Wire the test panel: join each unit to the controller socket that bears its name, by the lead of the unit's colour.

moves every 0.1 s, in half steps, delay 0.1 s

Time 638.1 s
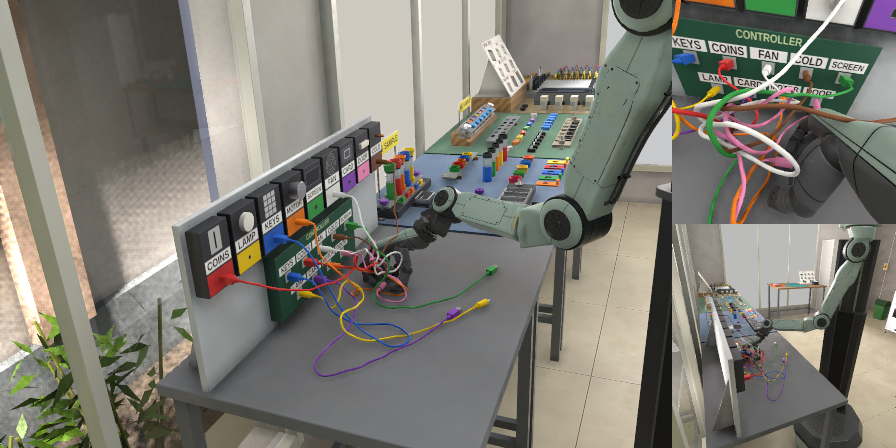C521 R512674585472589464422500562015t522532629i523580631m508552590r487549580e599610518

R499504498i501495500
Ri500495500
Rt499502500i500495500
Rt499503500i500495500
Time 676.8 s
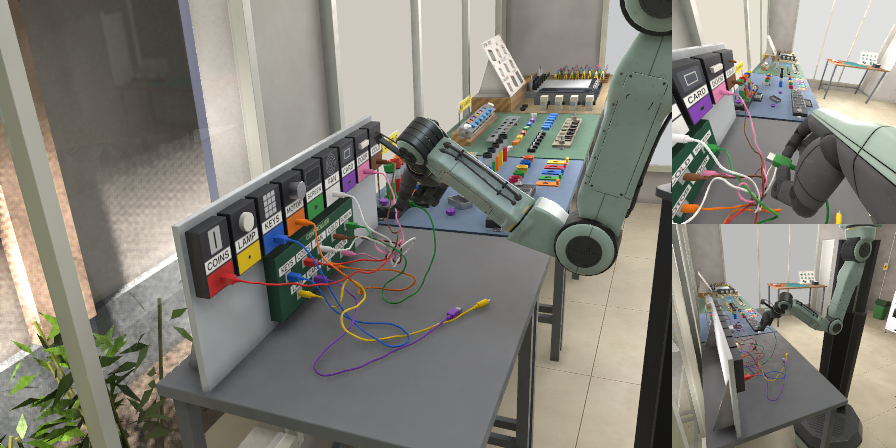C521 R524619577464589529562499579003t522539628i524569631m508554576r487552568e595612501

R402494495497476497500
R402500510498480494500
R405508523496484493500
R416512530498490491500
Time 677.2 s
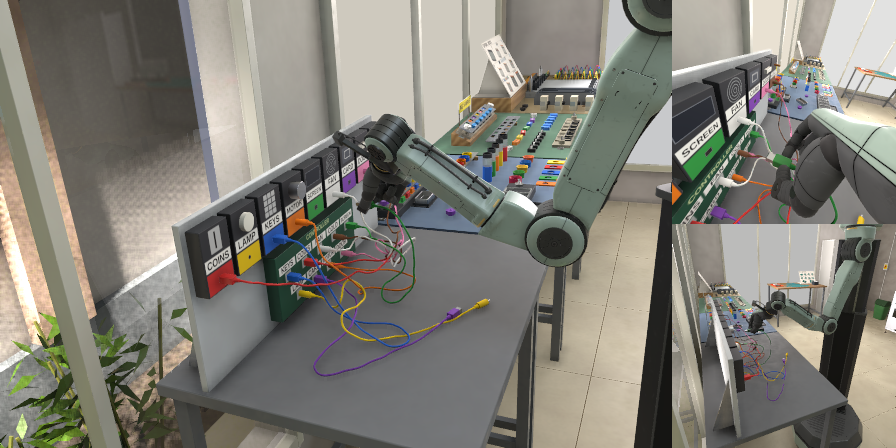C521 R502619577464591521547498588003t522539628i524569631m508554576r487552568e581607506

R435512528499494496500
R454510520
R476506512500500500500
R489502506
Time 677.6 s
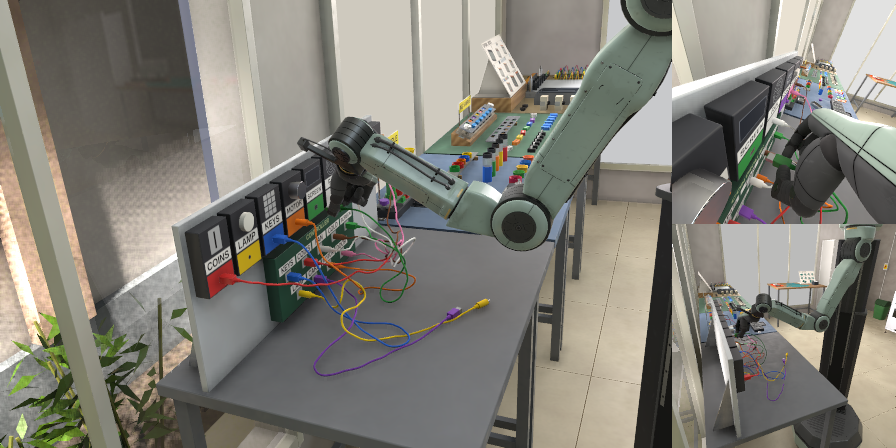C521 R489621581466592519543497590003t522539628i524569631m508554576r487552568e573603510

Rt503516492i503484490
Rt503512495i503488493r500501499
Rt502507497i499491495m500501499
hold
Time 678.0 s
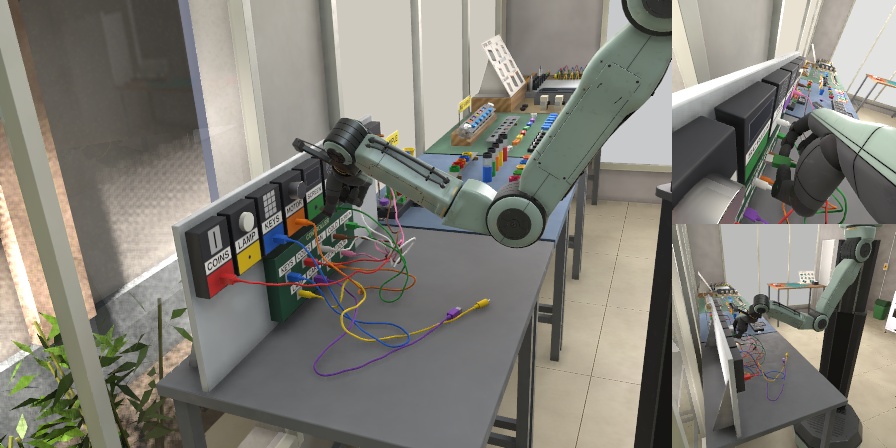C521 R488621582466592519543497590002t522540628i529569631m508554576r487552567e571602510

hold
Ri502492495m500499501r500499500
hold
hold
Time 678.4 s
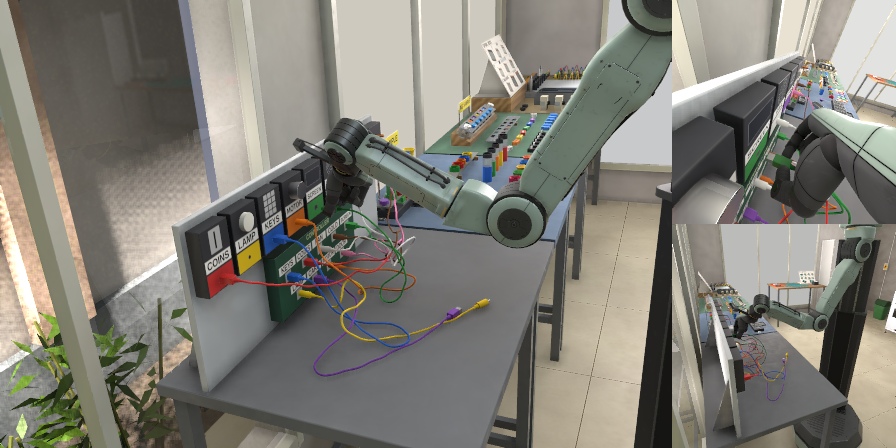C521 R488621582466592519543497590004t522539628i525569631m508554575r487552567e571602510

hold
R500500500
hold
hold
R497498503501498502500
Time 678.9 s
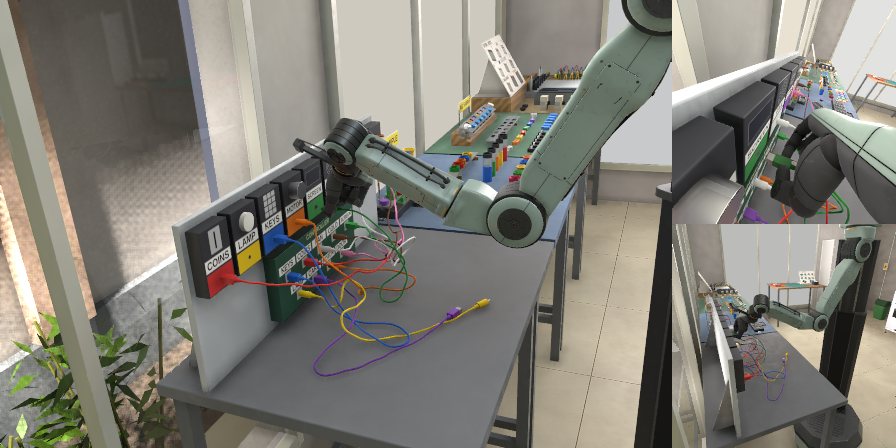C521 R488621582466592519543497590003t522539628i525569631m508554576r487552567e571602510

R493498504
R490498503501496502500
R485496504
R487498506
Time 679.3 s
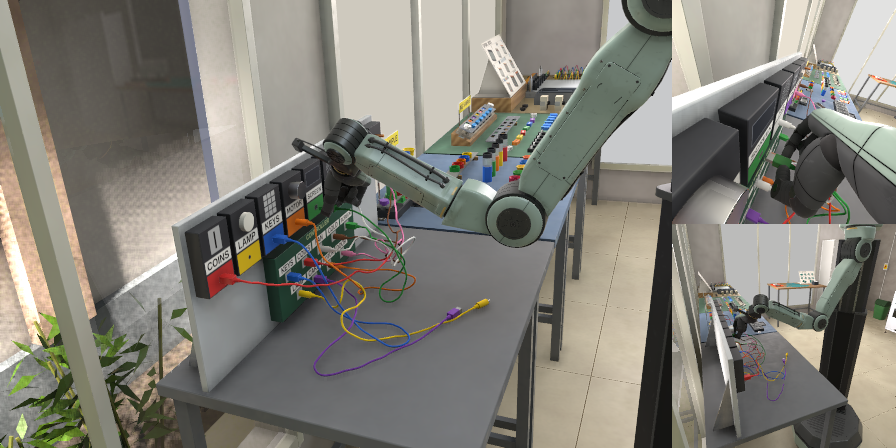C521 R486621583465592519542497591003t522539628i525569631m508554576r487552567e571602510

R488500505501500502500
R493500504
R494498502
Rt503509498
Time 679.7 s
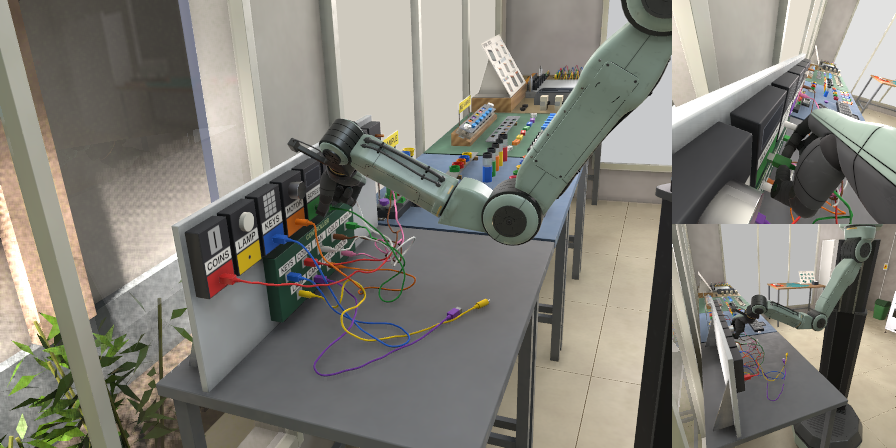C521 R484621584464591520541497591003t522539628i525569631m508554576r487552567e570601511

Rt503509497i501491495r500500501
Rt503511496i501489494
Rt503513495i502488493
Rt502512496i502489494
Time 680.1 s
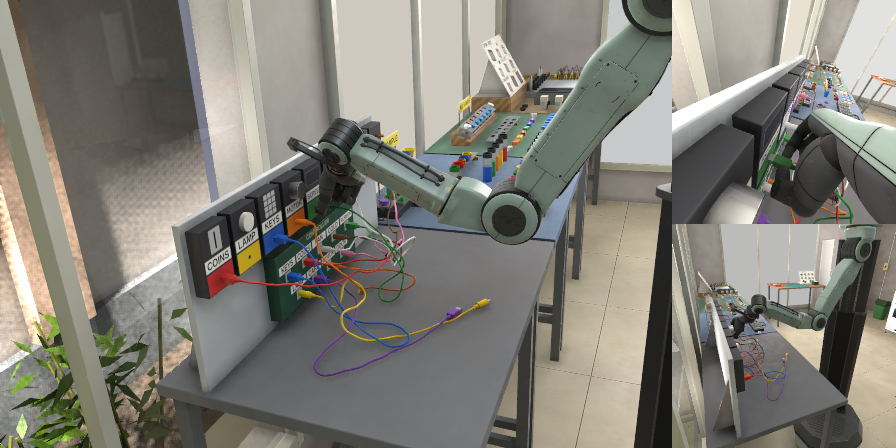C521 R484621584464591520541497591003t523539628i524569631m508554576r487552568e569601511

Rt502508497i502492496m500501499r500500499
Rt502509497
R498502501t502513494i502487492m500500501r499500500
R497502503500502503500t502516493i502485491r500500501
R493502504501506504500
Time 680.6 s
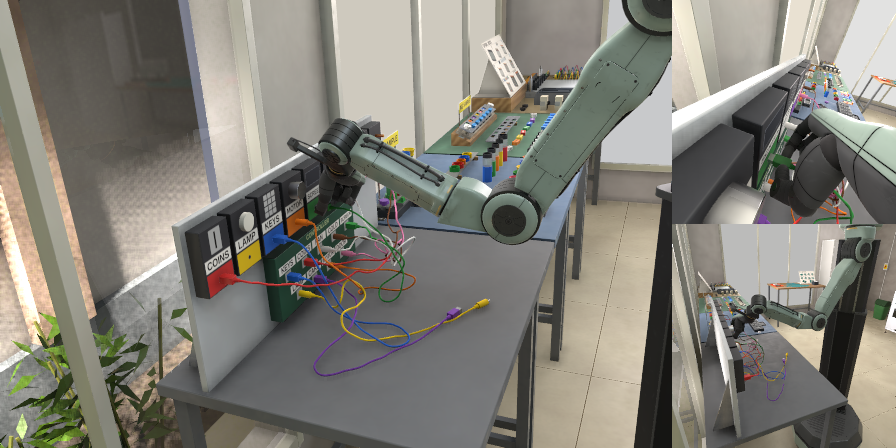C521 R483621584464591520541497591003t523539629i524569631m508554576r486552567e569601511

R488502505503506503500t503519491i504483489
R484502503501506502500t504522489i505480487
R483500504501506504500t504525486i505477484m500500499
R480500504501504504500t505528484i506475481
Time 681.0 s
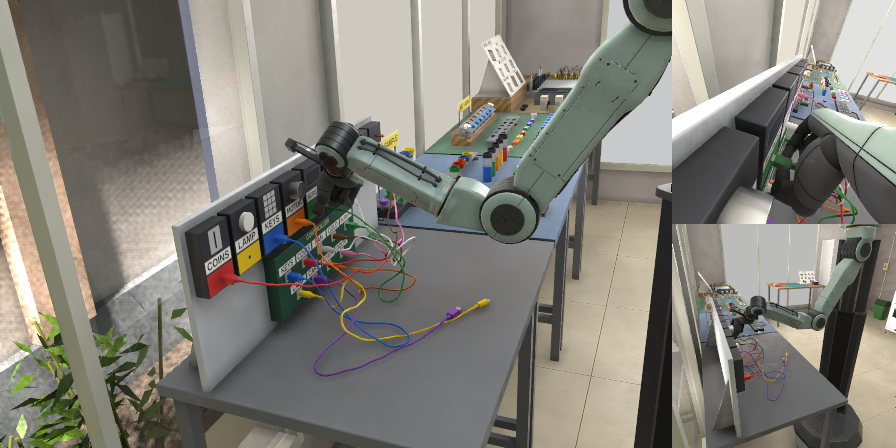C521 R482621585463590522545497589003t523539628i524569631m508554576r487552568e568600511

R478500505501502502500t506530482i507472479
R477498503t506530481
R477500503t505530481
R477500503
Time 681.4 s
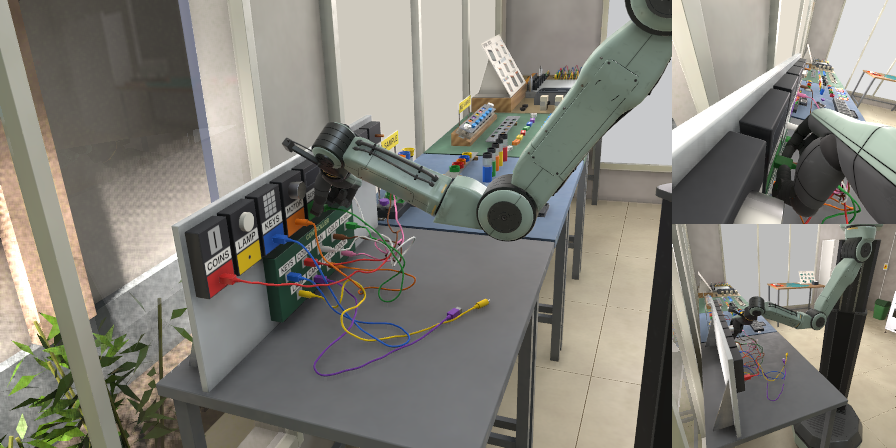C521 R481621585462589524548497588003t521540628i524570631m508554575r487552568e566599512

R477500503
R478500502500500500500
hold
hold
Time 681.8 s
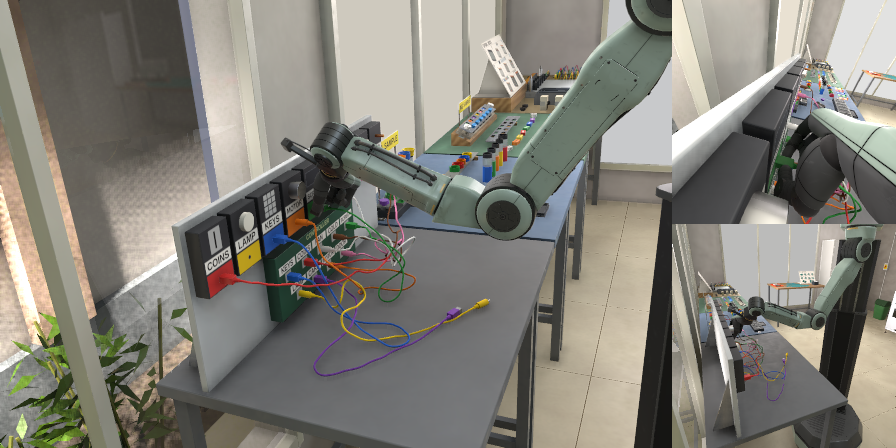C521 R480621585462589524548497587002t519541628i524571632m508554575r487552568e566599512

R483500501t507525485i506474482r500500499
R486500501t506521488i505477485m500500499r500501498
R490500500t505517491i504480488m500501498
R496502501t504513494i503484491
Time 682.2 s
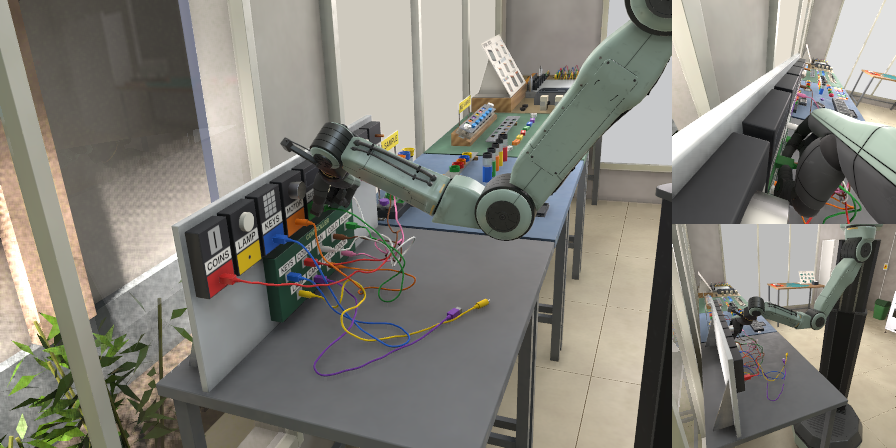C521 R481621585462589524548497588002t519541628i524570632m508554574r486552566e566599511

R501502502t504509496i502488494
R504502499t504508496i502490494m500499501r500500501
R504500499t503507497i502491495
R503500500t502506497
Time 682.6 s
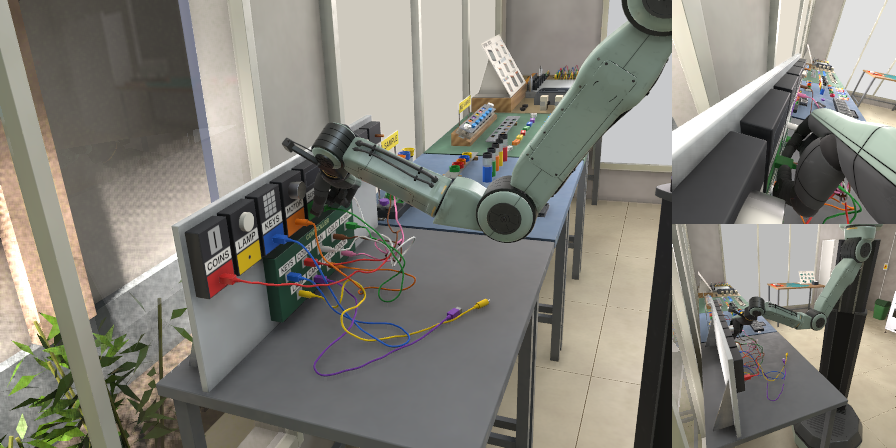C521 R481621585462589524547497588003t521540628i524570631m508554574r486553566e567600511

Ri502493496m500500501r500499500
Rt501504499i500495498
Rt501502500i500497499m500500501r500499501
Rt500501500i500499500
Rt500500499i501500500m500500499r500501500
Rt500500499m500500499
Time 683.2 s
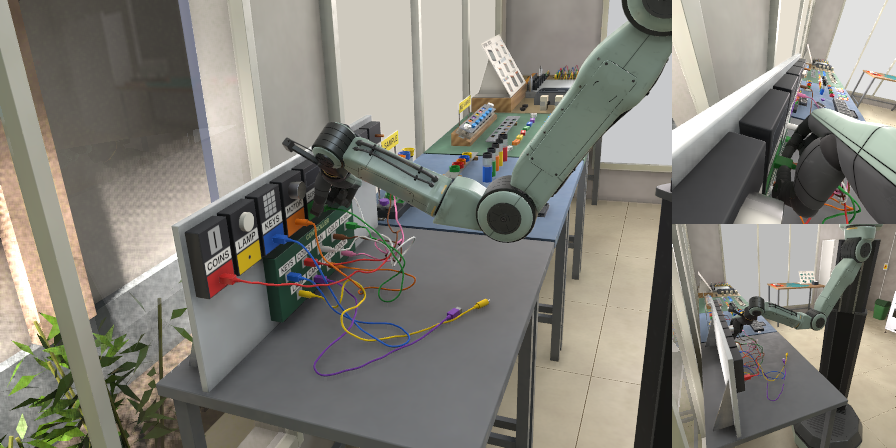C521 R481621585462589524548497588004t521539629i524570632m508554576r487551568e567600511

Rt500500499i500501499
Rt500499500
Rt500498500i499502500
Rt500494500i499507500m500499502r500499502
Rt501493500i499508499m500499507r500497506
Rt501497500i499505499r500497508
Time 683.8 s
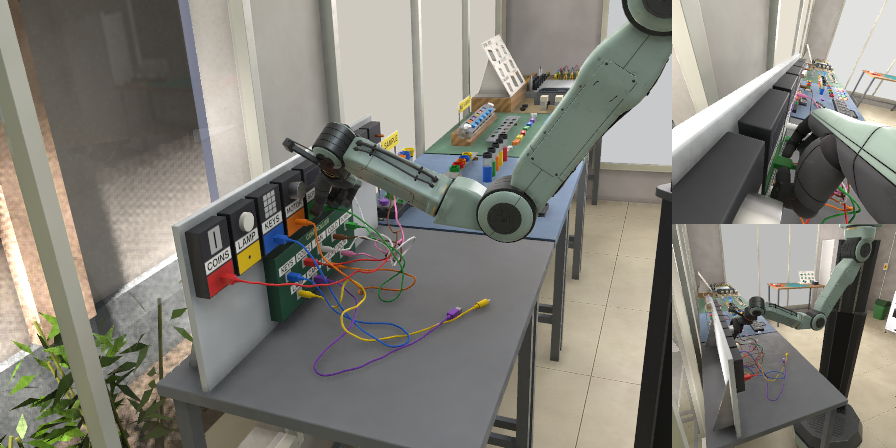C521 R481621586462589524548497588009t521535628i524574631m508554575r487552568e567600511

Rt501501501m500500507r500498508
Rt501503500m500500507r500499506
Rt500502500m500500507
R503498497t500501500r500500502
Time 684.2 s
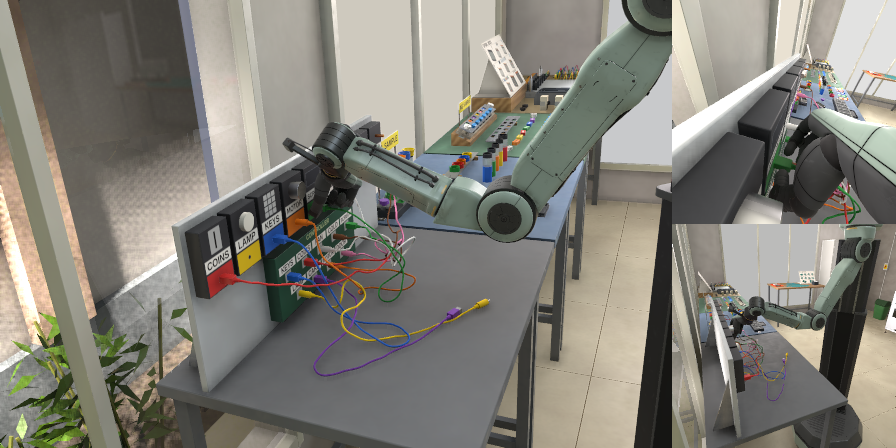C521 R481621586462589524548497588013t522533628i523579630m508553586r487549578e567600511

R506496495
R515490493
R522484489
R530478486
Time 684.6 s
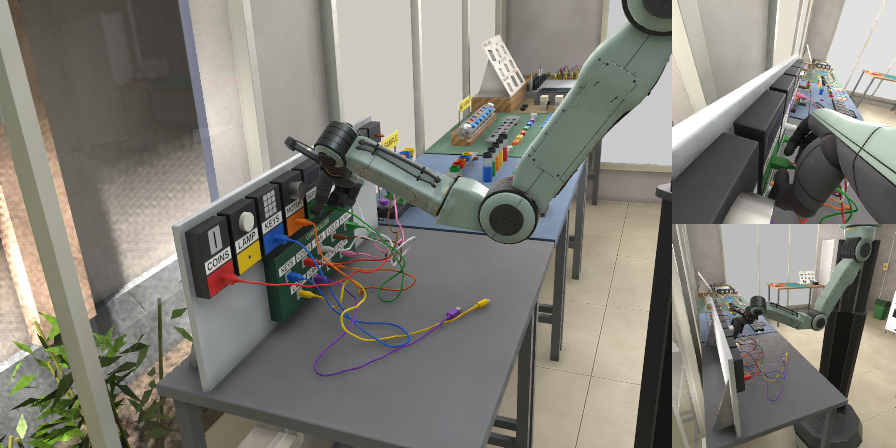C521 R483620585462589524548497588013t522534629i523579630m508553589r487549579e569601511

R534476482
R529480484
R518488490
R509494495
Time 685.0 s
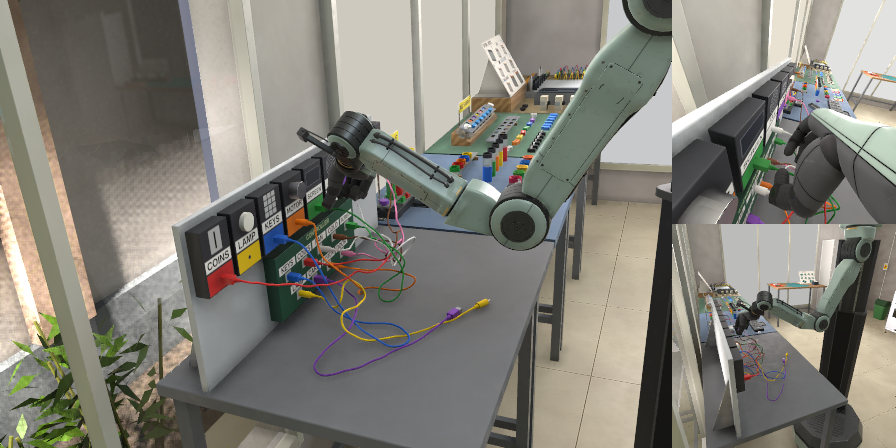C521 R490615581462589524548497588013t522534629i523579630m508553589r487549579e573603509

hold
hold
hold
hold
R500492500e500494500
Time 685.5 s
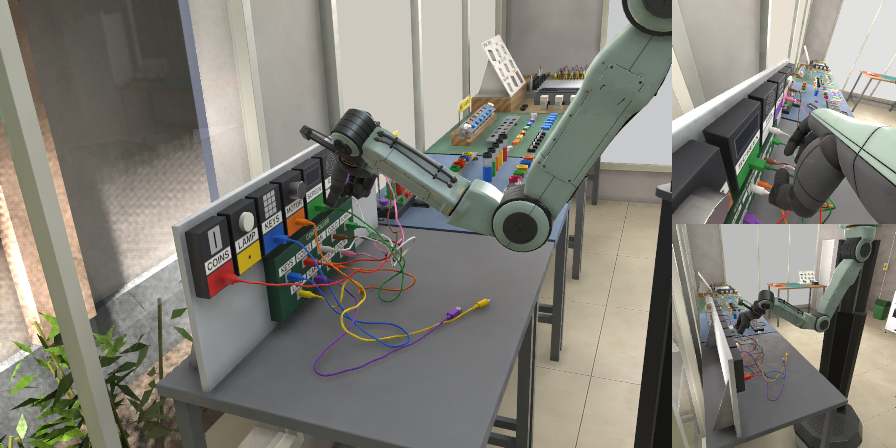C521 R491614581462589524548497588013t522534629i523579630m508553589r487549579e573603508

R500478500e500478500
R501464502e500464500
R501458502e500458500
R500464500e502462499
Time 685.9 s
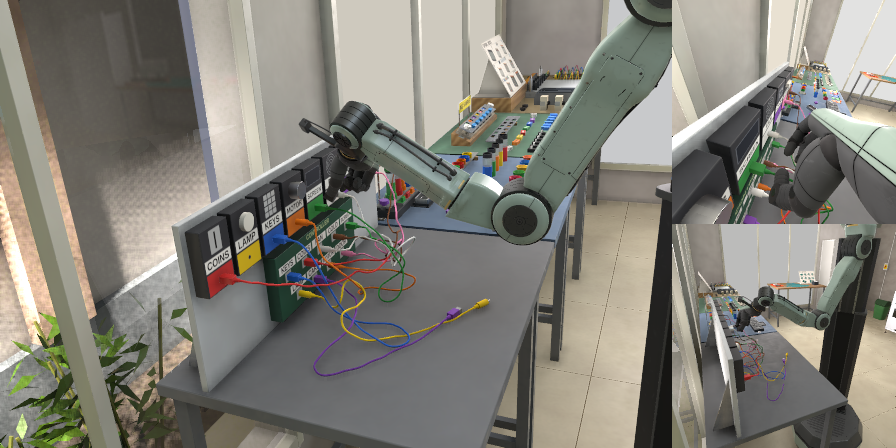C521 R491610581462589524548497588013t522534629i523579630m508553589r487549579e573599509

R500476500e502474499
hold
hold
hold
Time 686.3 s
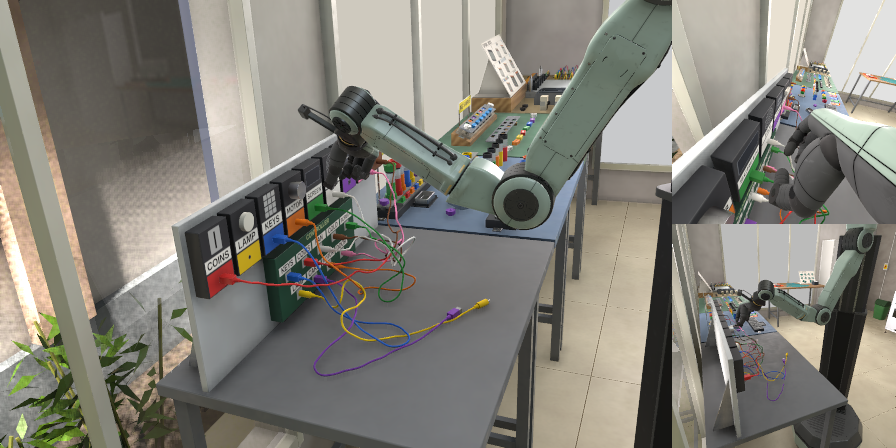C521 R491604581462589524548497588013t522534629i523579630m508553589r487549579e573593509

hold
R511502494500490500500
R524506488498476501500
R546514480498460501500
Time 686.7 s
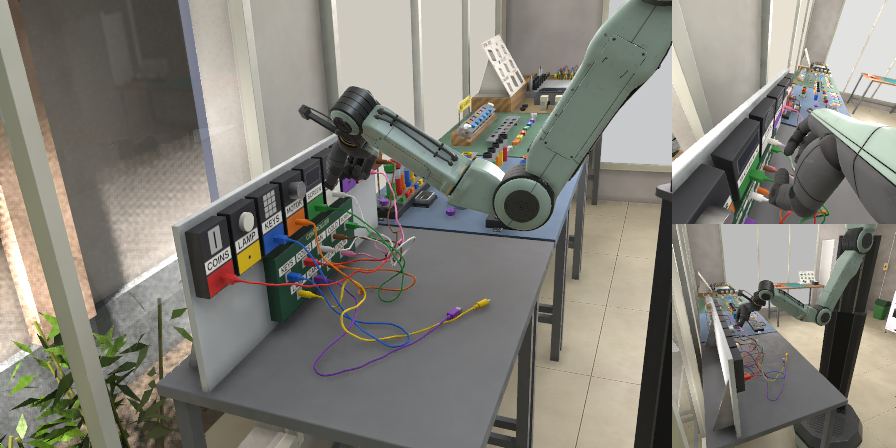C521 R492605580461590521542497590013t522534629i523579630m508553589r487549579e578596508

R564520474500446503500
R574526467500440503500
R577528465498438501500
R571534467498440501500
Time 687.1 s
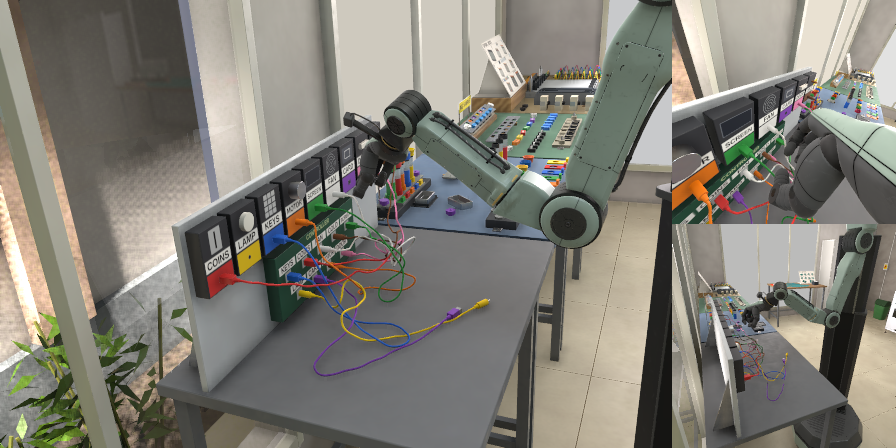C521 R506610573455589503502498600013t522534629i523579630m508553589r487549579e602603500

R564542468498446501500
R561548470498450501500
R560554472498450501500
R558558473498452501500
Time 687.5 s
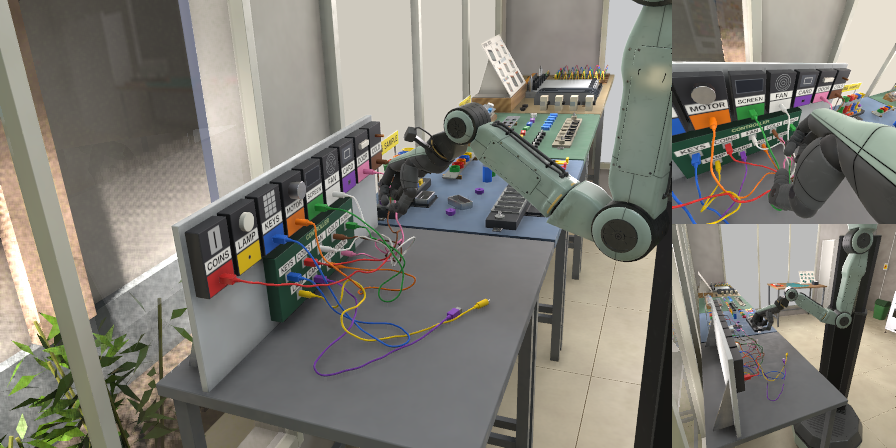C521 R521619565457589484462499592013t522534629i523579630m508553589r487549579e617605490

R555562473498454501500
R555568473498454501500
R557574471498454501500
R558578470499456498500
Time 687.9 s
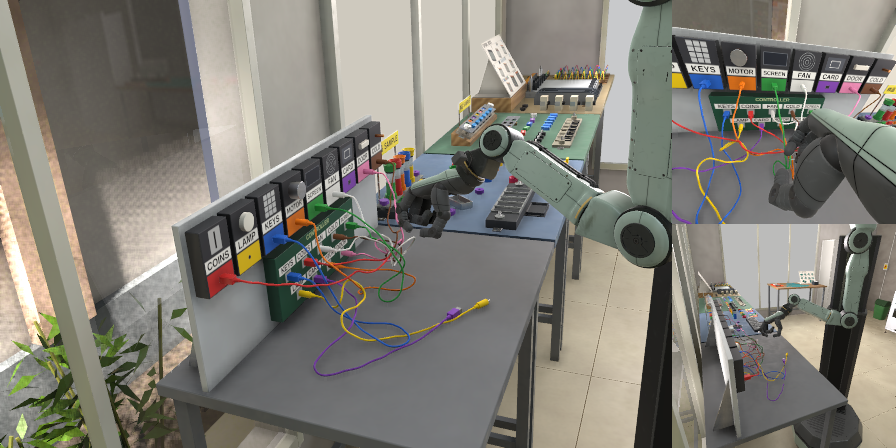C521 R534634558465588469432499573013t522534629i523579630m508553589r487549579e620605484

R555582473499460498500
R548588476499464498500
R537588482500470500500
R525582487502478499500
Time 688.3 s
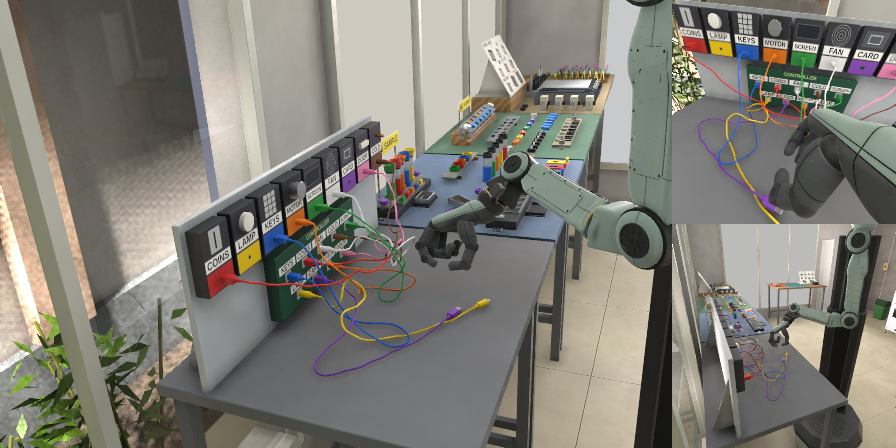C521 R545651553474588460415499553013t522534629i523579630m508553589r487549579e619605484

R516564492500486497500
R509540495
R504520499
hold
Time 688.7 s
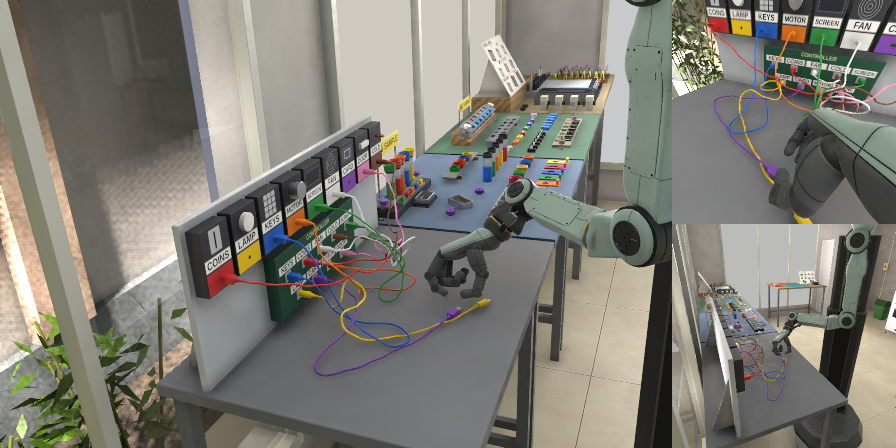C521 R549665551480588457409500542013t522534629i523579630m508553589r487549579e618605486

R500500500
hold
hold
R496504495502504499500
R493510488500506497500
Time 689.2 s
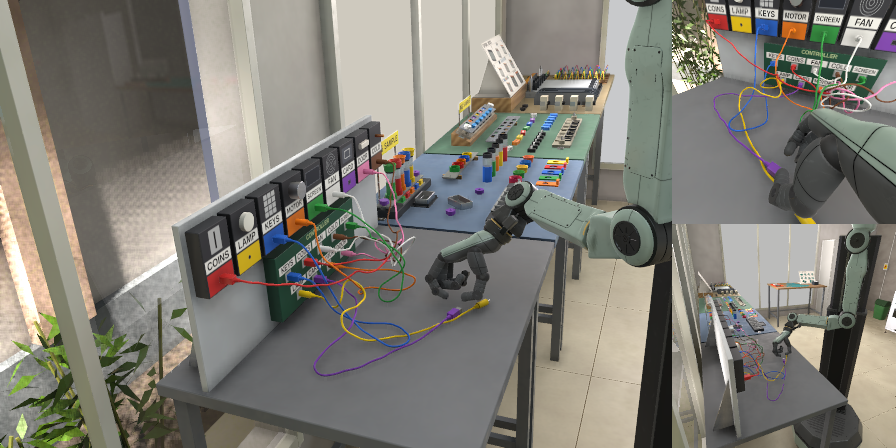C521 R549666550480588457409500543013t522534629i523579630m508553589r487549579e618605486

R492518484499508496500
R493524485501510494500
R495524491
R497522497
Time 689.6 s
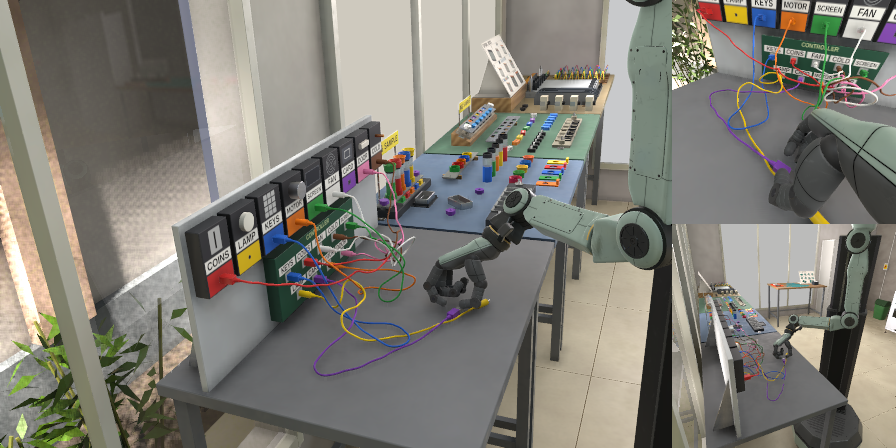C521 R548669548480589459412503548013t522534629i523579630m508553589r487549579e620604483

R500516500
R500510500
hold
hold
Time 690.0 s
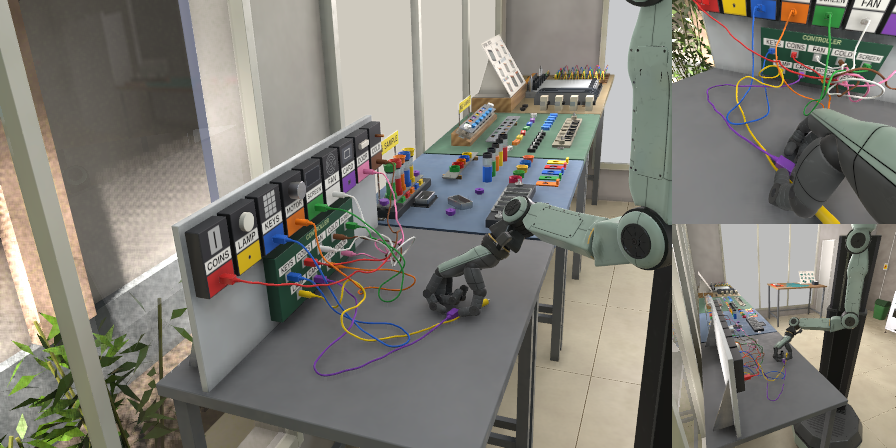C521 R547673547480589459413503548013t522534629i523579630m508553589r487549579e620604483

hold
Rt500503500i500497500
R498500501t500504500i500495500
Rt500504500
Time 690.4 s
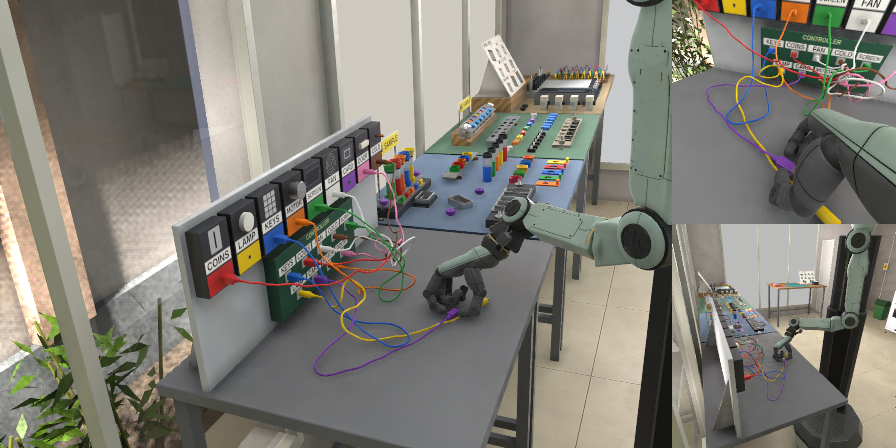C521 R547673547480589459413503548012t522534629i523578630m508553589r487549579e620604483

Rt500503500i500495500
Ri500495500
Rt500502500i500500501
Rt501502498i501496498
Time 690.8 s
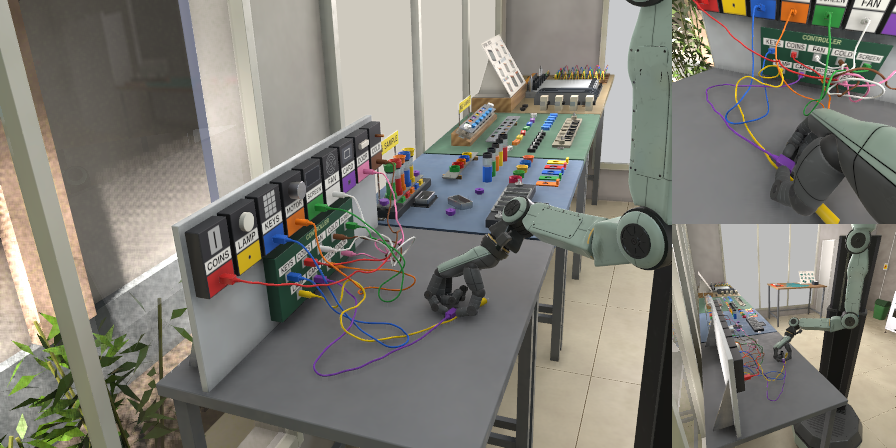C521 R547673547480589459413503548005t522538629i524572631m508553589r487549579e620604483

Rt501510495i502489494m500500497r500500497
Rt502516492i503483491m500500496
Rt502517492i503483491m500500496r500500496
Rm500500496r500500497
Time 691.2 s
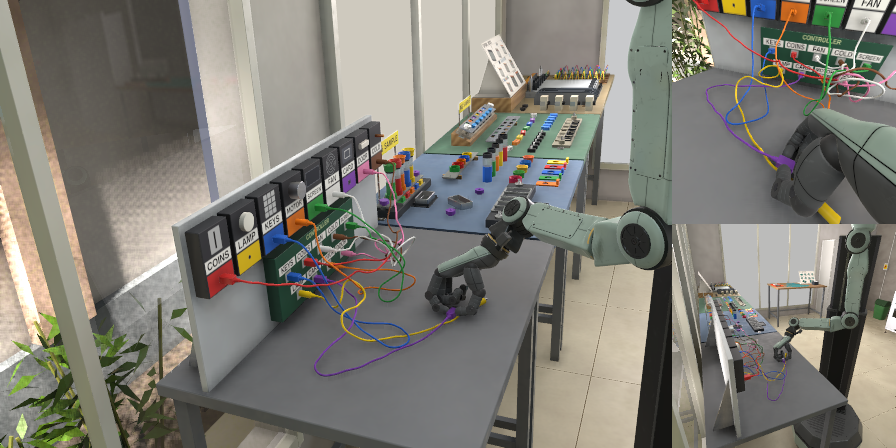C521 R547673547480589459413503548003t522540627i524570630m508553586r487549577e620604483

Ri502483490m500500496r500500497
Rt503517492m500500496r500500497
Ri498483490m500500496r500501497
Rm500500496r500501497
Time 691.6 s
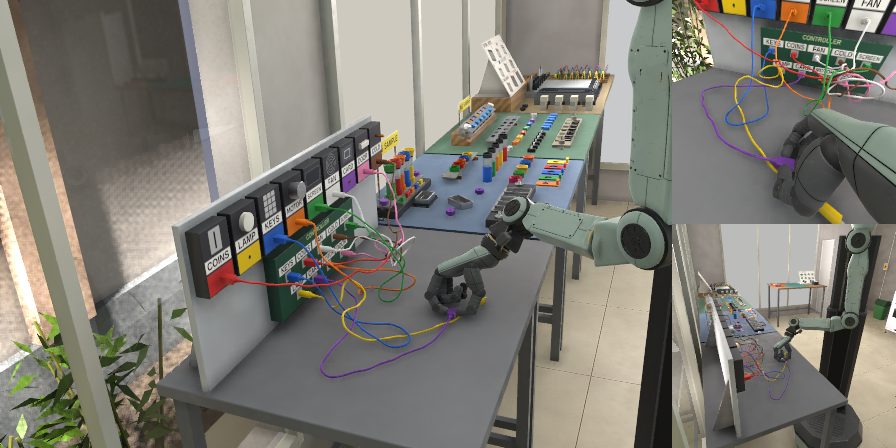C521 R547673547480589459413503548002t520540628i524570631m508553581r487549572e620604483

hold
Rt503518492i502481489m500501497r500501497
hold
R500496497
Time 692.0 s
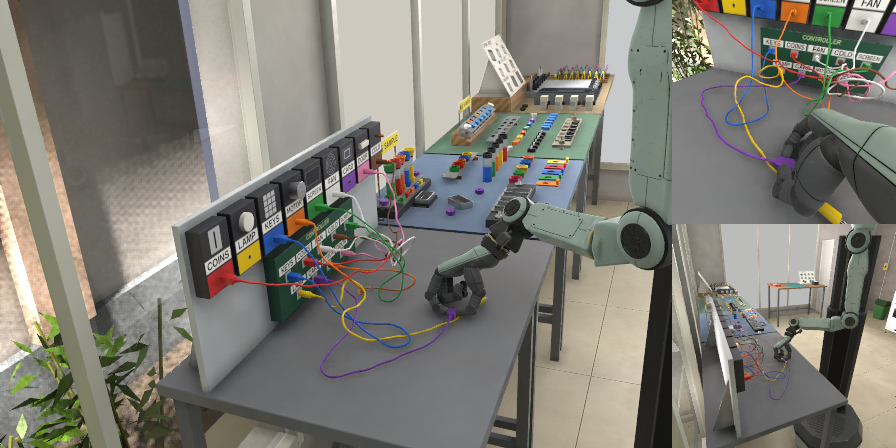C521 R547673547480589459413503548002t521541628i526570631m508553577r487550570e620604483

R500492497500496500500t504519491r500501499
R502486496501492502500
R501478494503488503500
R501472489500482503500
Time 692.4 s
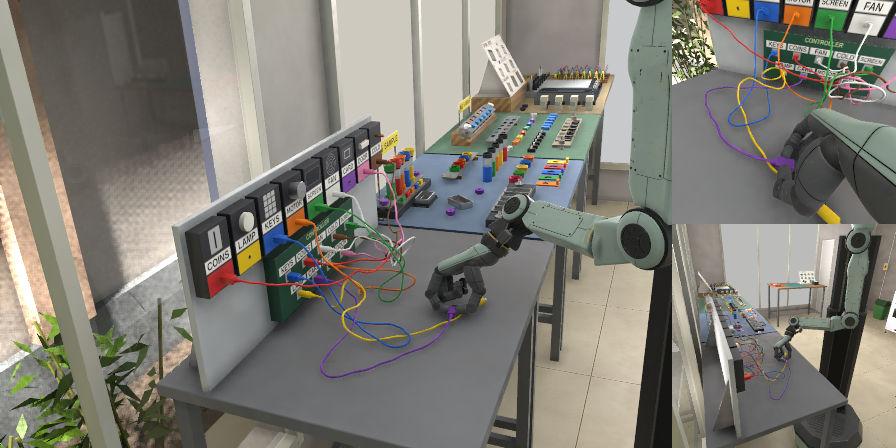C521 R547671547481589459411502545002t520541628i526570632m508554576r487551568e620604483

R502468483500478503500
R501470479500476503500
R500474474497474503500
R499478477496478501500
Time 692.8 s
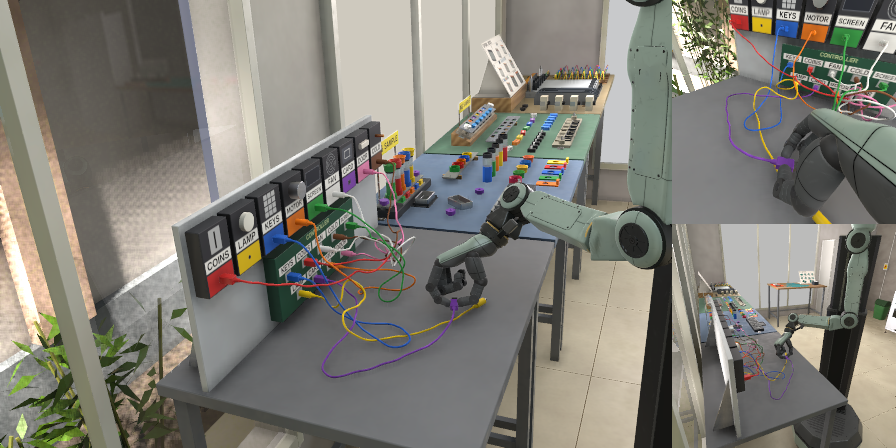C521 R548664542486589457404500529002t520541628i526570632m508554576r487551568e619605485

R499486483497484500500
R498492491
hold
hold
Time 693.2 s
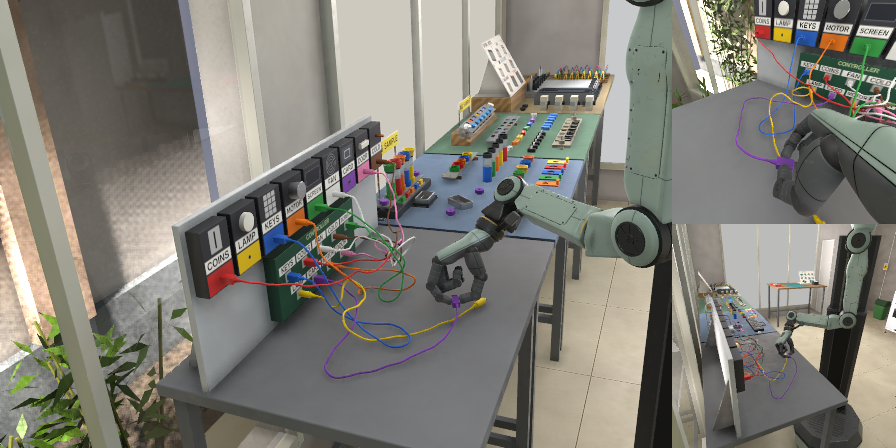C521 R548661539491588454402500520002t520541628i526570632m508554576r487551568e619605486

R498498494500494500500
R496496485500486500500
R490494475503478500500
R485490466506472501500
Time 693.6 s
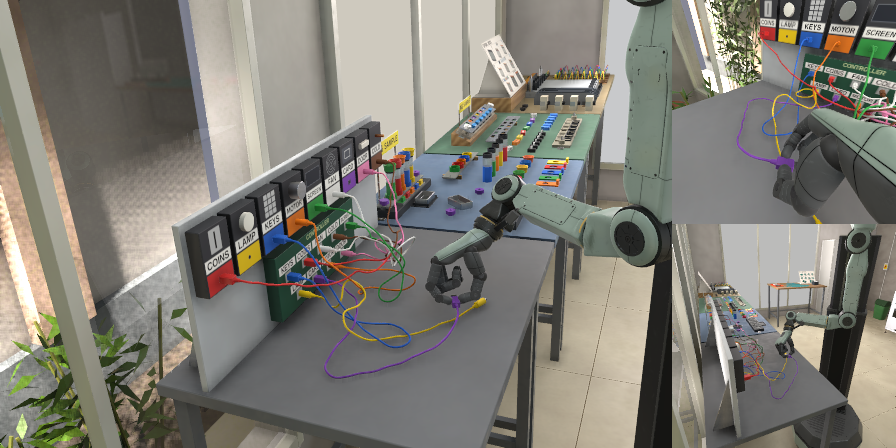C521 R547661538493588454401500515002t520541628i526570632m508554576r487551568e618605487

R484488461506468501500
R485490460503464500500
R486490457503464500500
R484488459504464502500
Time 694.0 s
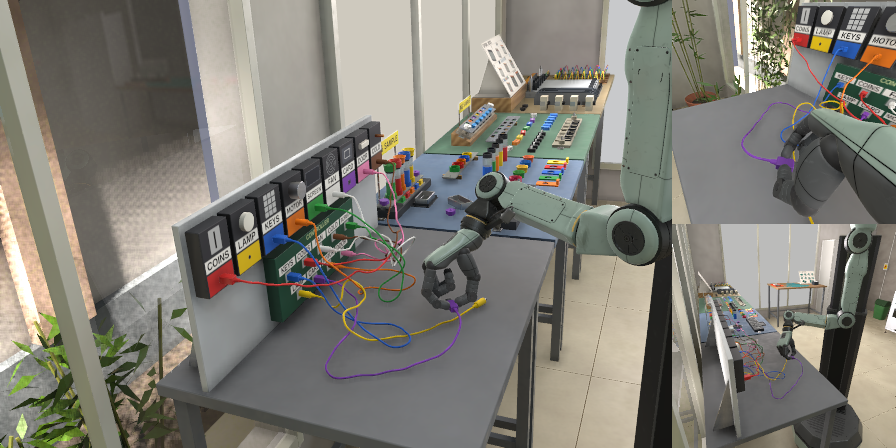C521 R545659529504590457401500490002t520541628i526570632m508554576r487551568e618605489

R484488459504464502500
R484490459504464502500
R480492457504464502500
R477494457503464503500
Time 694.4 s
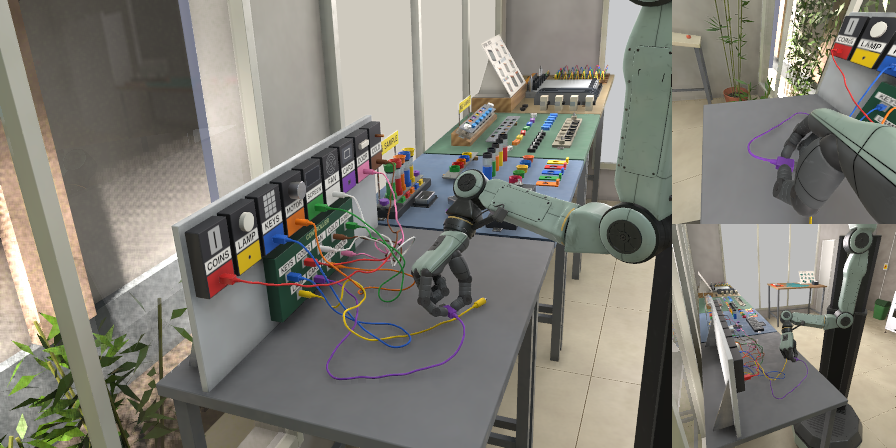C521 R541657520515592464407500463002t520541628i526570632m508554576r487551568e616605492

R470502454501466502500
R465510451501466502500
R459512451500464503500
R459514451500464503500
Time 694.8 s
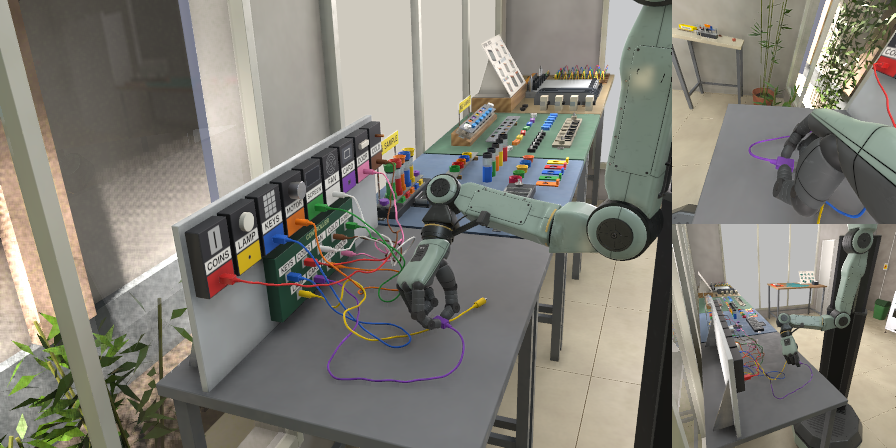C521 R535657510523593472421501439002t520541628i526570632m508554576r487551568e611604496

R459516451500466503500
R461518452501468504500
R464522460501472502500
R470528470500476500500
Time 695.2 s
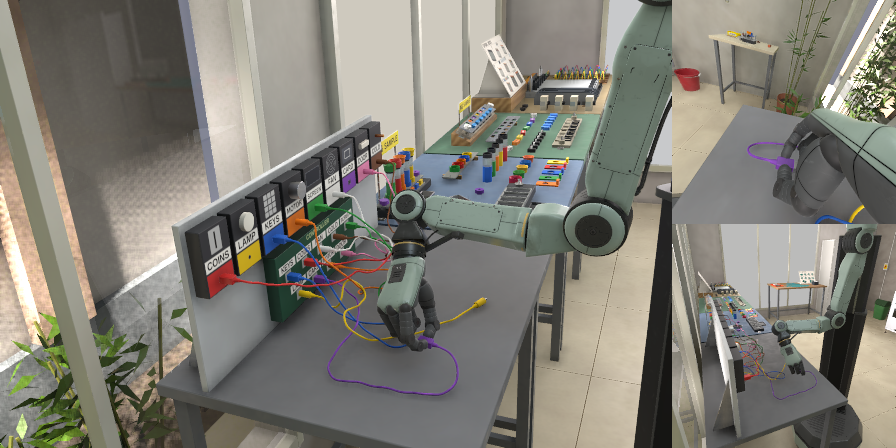C521 R526661498529594480443500418002t520541628i526570632m508554576r487551568e598603500

R479536484498482501500
R484538493497490500500
R490534498499494498500
R494526499499496498500
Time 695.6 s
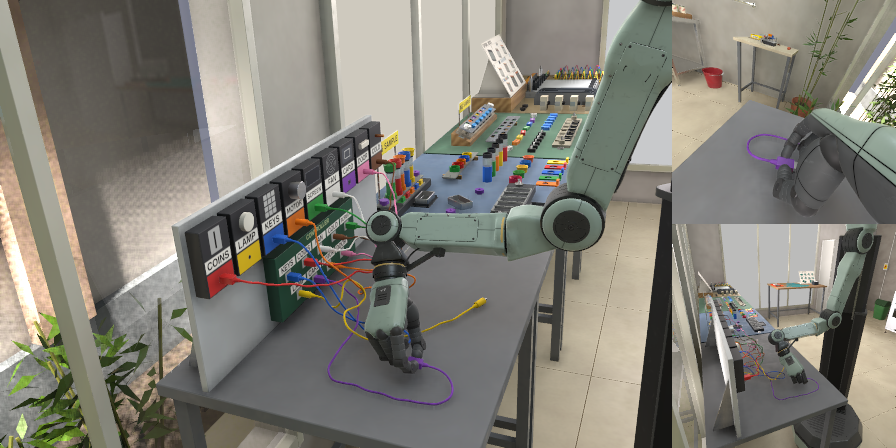C521 R522668495532593483453500412002t520541628i526570632m508554576r487551568e591601501

R497518500
R497510500
R500504500500502500500
hold
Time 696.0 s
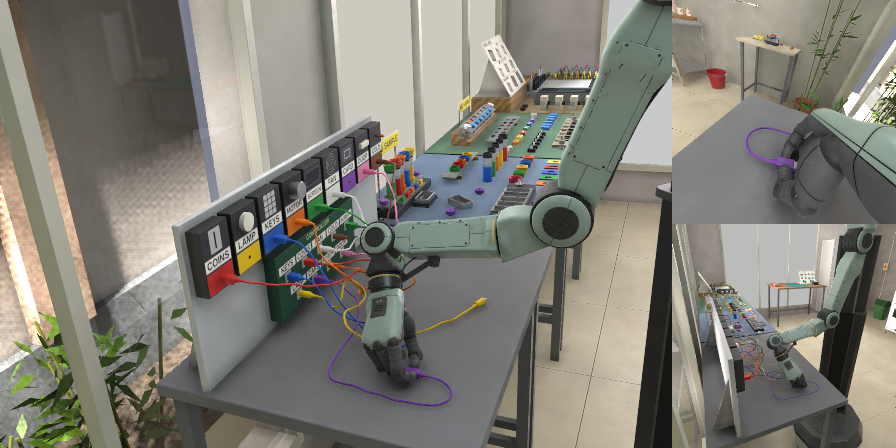C521 R521673495533593483455500411002t520541628i526570632m508554576r487551568e588600502

hold
Rt502510496i501489495
Rt500501500i500499500
Rt500499500i500501500
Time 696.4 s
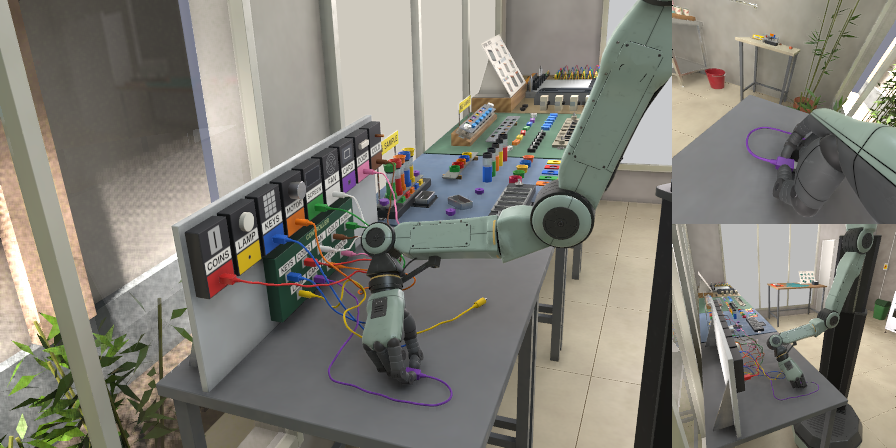C521 R521673495533593483454500411002t520541629i525570632m508554576r487551568e588600502

hold
Rt500499499i500501499
hold
Rt501495500i500505499m500500501r500500501
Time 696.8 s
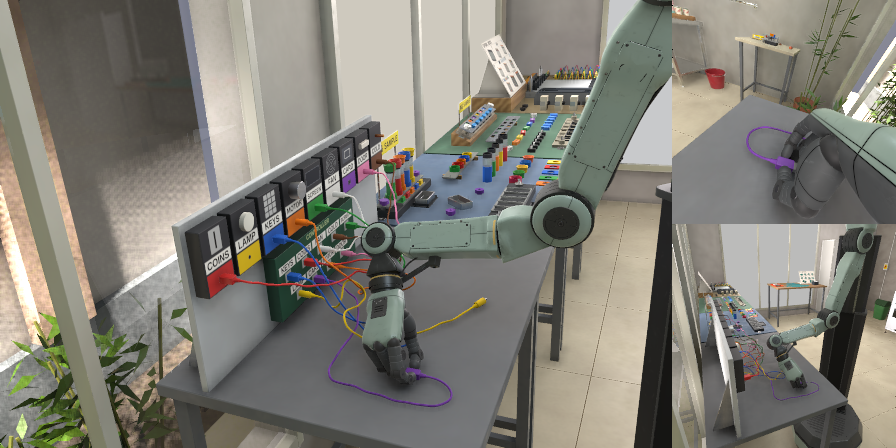C521 R521673495533593483454500411005t520539628i525572632m508554576r487551568e588600502

Rt502491501i499510499m500499506r500498505
Rt502493501i498507499m500498509r500499506
Rt501498500i498502499m500498509r500499506
Rt501502500m499500507r500499506
